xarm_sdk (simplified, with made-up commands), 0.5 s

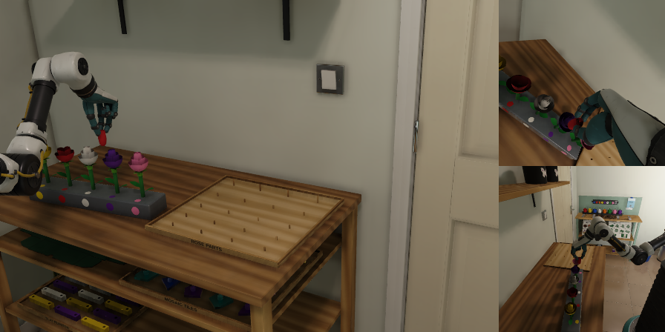R 650 -226 258, 0 0 -100, 99 -17 0, 12, tips 15 32 125, 24 59 125, 6 60 125, -10 42 58, -21 41 52. Base. Camera -713 -872 693, 92 15 -37, 15 -99 -5
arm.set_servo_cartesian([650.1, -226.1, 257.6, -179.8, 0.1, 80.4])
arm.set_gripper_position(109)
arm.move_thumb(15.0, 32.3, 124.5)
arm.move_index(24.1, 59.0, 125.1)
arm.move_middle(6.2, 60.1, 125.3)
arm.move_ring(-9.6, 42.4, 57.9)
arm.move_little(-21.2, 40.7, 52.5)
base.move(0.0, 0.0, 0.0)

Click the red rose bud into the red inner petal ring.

arm.set_servo_cartesian([702.9, -107.3, 257.0, -180.0, -0.1, 91.0])
arm.set_gripper_position(1)
arm.move_thumb(15.4, 40.1, 122.6)
arm.move_index(23.4, 55.4, 123.9)
arm.move_middle(6.1, 56.2, 123.6)
arm.move_ring(-9.8, 41.7, 58.5)
arm.move_little(-20.9, 40.7, 52.3)
